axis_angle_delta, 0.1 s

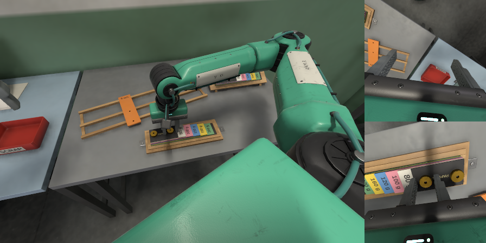R 426 -201 57, 0 0 -100, 38 93 0, 34. L 462 152 319, 0 0 -100, 0 100 0, 110. Base. Camera 118 -43 518, 53 -36 -77, -56 -83 0

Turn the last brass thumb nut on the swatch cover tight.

right position: 0.0 0.0 0.0; rotation: 0.00 0.00 1.00 27.5
left position: 0.0 0.0 0.0
base: 0.0 0.0 0.0
